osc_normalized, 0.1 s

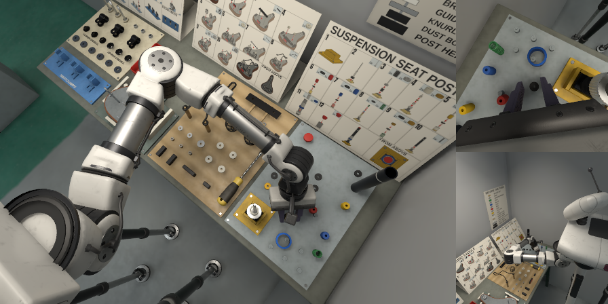R 519 -294 43, -35 -30 -89, -64 77 -1, 34. Base. Camera 423 -233 790, 19 26 -95, 60 -80 -9

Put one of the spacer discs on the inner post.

[0.000, -0.001, -0.045, 0.000, 0.000, 0.000, 0.38, 0.000, 0.000, 0.000]
